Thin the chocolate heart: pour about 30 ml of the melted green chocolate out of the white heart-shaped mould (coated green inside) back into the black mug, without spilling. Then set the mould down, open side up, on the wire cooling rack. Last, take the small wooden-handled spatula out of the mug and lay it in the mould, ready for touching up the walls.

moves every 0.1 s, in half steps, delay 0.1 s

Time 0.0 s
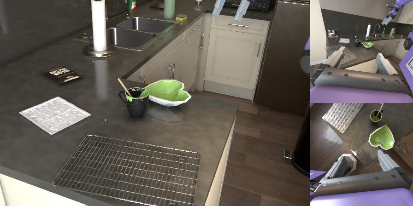C529 R564566530466590472442504582094e633520479 L599584388439507579579506561094e710590314

hold
R498504504501498501500
R497512508501492504496e486502502
R492528521502482509500e466504504
R484544533504472513495e441508510
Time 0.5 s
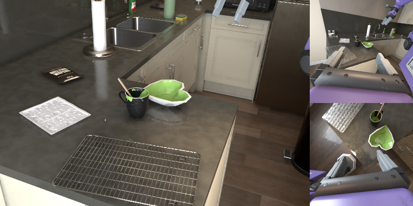C529 R564567531466590472439502580090e631520479 L599584388439507579579506561094e710590314

R476562545506460519500e418512517
R470574556509452525492e399520526
R468582563511448528500e399524540
R469586568512446532491e412522558
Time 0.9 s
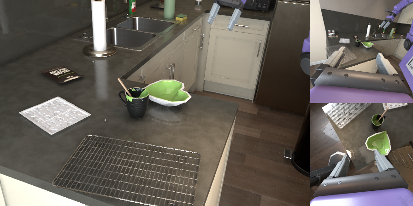C529 R560578539463587466422491562077e617523483 L599584388439507579579506561094e710590314

R469588568512446532500e429520574
R471588566514446533491e440520586
R471588566514446533500e447524591
R468586566515446535491e451528595
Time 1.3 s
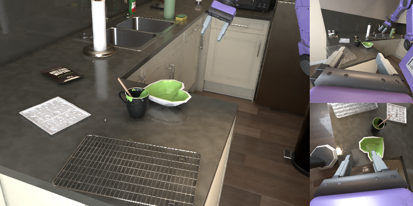C529 R555592550459582460411472535059e606526496 L599584388439507579579506561094e710590314

R468586566515448535500e454534598
R468586566516448536492e458542600
R470588565516450539500e462548599
R468588566516450539494e466556600
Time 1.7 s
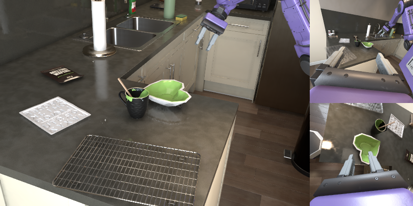C529 R550606561456577454412453505042e599532513 L599584388439507579579506561094e710590314

R468586566518452541500e472562600
R467586565518452541497e478570601
R466586560518454541500e482574594
R465588553519454542500e485580588
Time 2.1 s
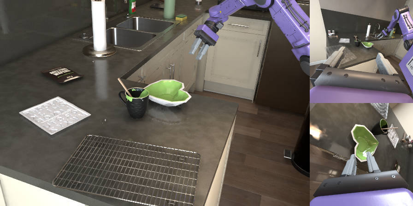C529 R545621572453572449427436478033e595543529 L599584388439507579579506561094e710590314

R462584542518458541500e489580577
R462580529518460538500e490576563
R465566515514468530500e493564546
R471550507511476525500e494548532
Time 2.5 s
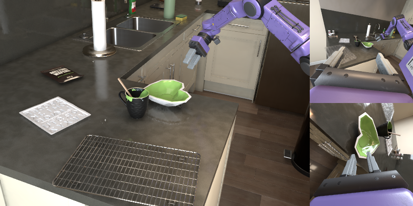C529 R539634578451567444449426457033e594556541 L599584388439507579579506561094e710590314

R483530502506486516500
R492514500
hold
hold
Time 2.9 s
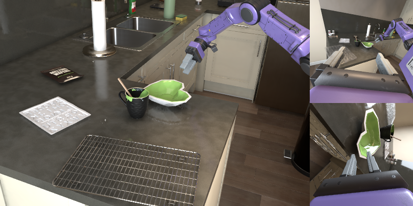C529 R537638578450565443457424451033e593560543 L599584388439507579579506561094e710590314

hold
R499500499
R495508494
R488520487
R479540476
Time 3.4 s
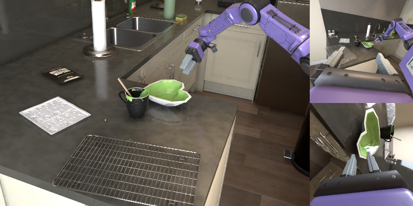C529 R536639577449565443457424452033e593560543 L599584388439507579579506561094e710590314

R469558466
R461566460
R460566455
R464556460e475528485
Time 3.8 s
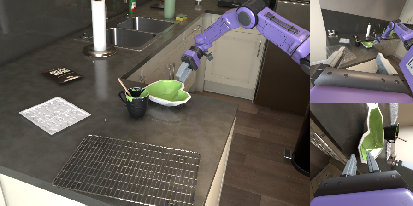C529 R531649572450565443457424452033e590565542 L599584388439507579579506561094e710590314

R469544463500502500486
R477530475
R484518482
R492510491
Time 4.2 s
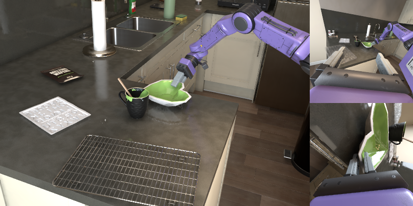C529 R526655567449565443457424452019e587568541 L599584388439507579579506561094e710590314

hold
hold
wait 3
R500498500500500500497
hold
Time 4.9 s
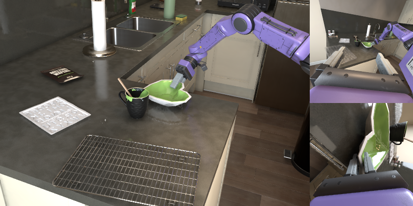C529 R526656566449565443457424452017e587568540 L599584388439507579579506561094e710590314

R500500500500500500497
hold
R500500500500500500497
hold
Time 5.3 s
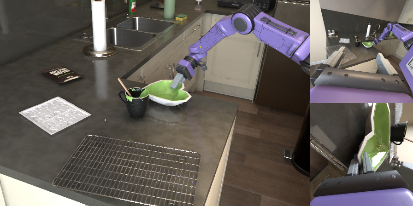C529 R526656566449565443456424452014e587568540 L599584388439507579579506561094e710590314

hold
hold
R503494503
R507484507
R515466516
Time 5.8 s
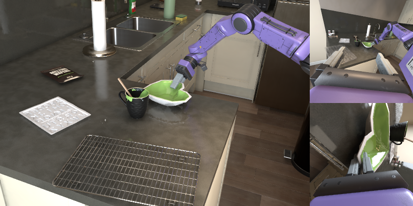C529 R526655566449565444456424452013e587568540 L599584388439507579579506561094e710590314

R526446525
R538428530499502499500
R548416529499506496500
R557414513497510494500e521430473
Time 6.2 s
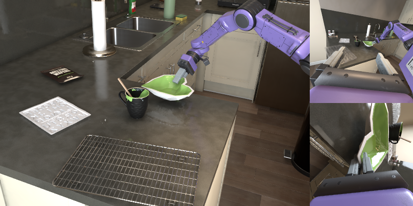C529 R530647571449565444456424452013e590561540 L598584388439507579579506561094e710590314

R566418489498516491500e517418453
R574424463496518490500e518410433
R580428442495520488500e520408418
R585432429495520486500
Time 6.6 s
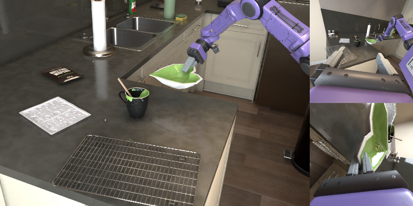C529 R541634569448567448448426457013e593547531 L598584388439507579579506561094e710590314

R586434423495520486500
R579438421495520486500
R568444417496520487500e533436393
R544452415498520486497e529452388
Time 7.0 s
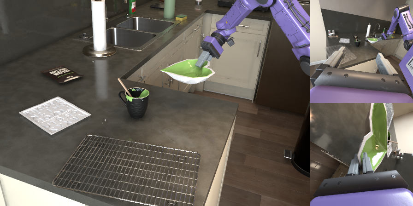C529 R554624557447570452438430465013e598534514 L599584388439507579579506561094e710590314

R515464409497520484500e520466385
R483476403497520484500e518480385
R457488396497520484500e513490386
R439494393499520484500e515500387
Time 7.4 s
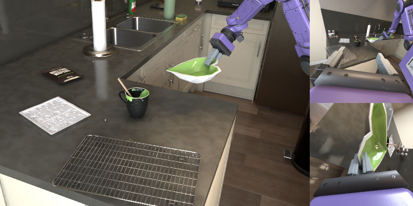C529 R556618542448574458429435474012e600530495 L599584388439507579579506561094e710590314

R432496392499520484500e516506389
R431496396499518484500e518512398
R437494403499518487500e519516410
R446494419499514490500e517516429
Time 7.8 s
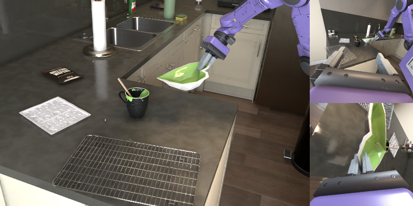C529 R545617525450579464420442482012e603532477 L599584388439507579579506561094e710590314

R461496441499512493500
R475496463
R487498482
hold
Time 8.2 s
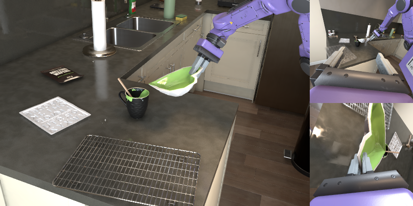C529 R538617516452582468417446487012e604533470 L599584388439507579579506561094e710590314

hold
hold
hold
hold
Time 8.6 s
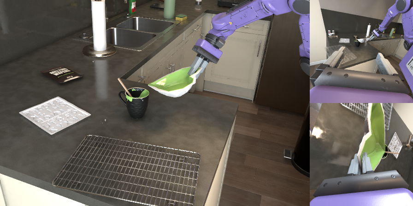C529 R538617515452581467417446488012e604533470 L599584388439507579579506561094e710590314

hold
hold
hold
hold
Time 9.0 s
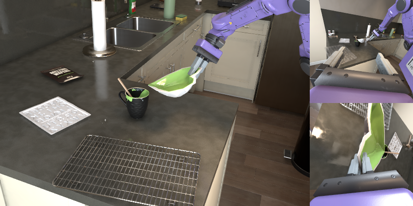C529 R538617515452581467417446488012e604533470 L599584388439507579579506561094e710590314

hold
hold
hold
hold
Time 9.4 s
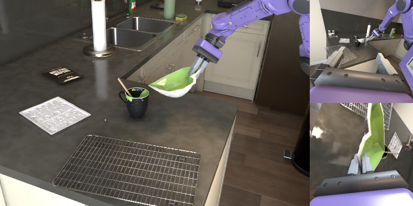C529 R538617515452581467417446488012e604533470 L599584388439507579579506561094e710590314

R491494505497500497500
R480488507496500490500
R462478515491500478500
R451468517488500468500
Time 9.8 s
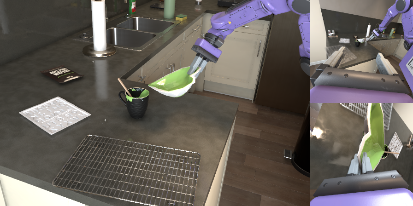C529 R536616516455582466415448488012e602533473 L599584388439507579579506561094e710590314

R449460519485500462500
R455454516482500459500
R461450516484500458500e462510577
R464448514484500458500
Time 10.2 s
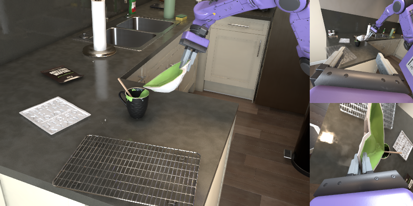C529 R528610519473587459406467491012e596534485 L598584388439507579579506561094e710590314

R462448515484502458500
R462452515485502460500
R464460514486502464500
R471468513489502472500
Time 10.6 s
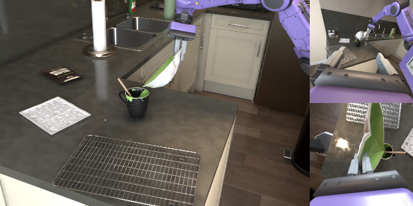C529 R522602521495587451401490493012e590538500 L599584388439507579579506561094e710590314

R481478509492502483500
R488484505
R493490501497500497500
R494492500497500497500
